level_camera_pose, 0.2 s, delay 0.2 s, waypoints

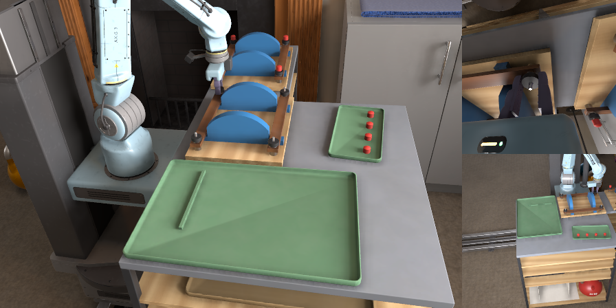R -74 595 1205, 0 100 0, 15 0 99, 25. Base. Camera 654, -4 58 82, 100 6 0
R482649551500600500515500599025 B500500500

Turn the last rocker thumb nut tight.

R484649550500600500582500557000
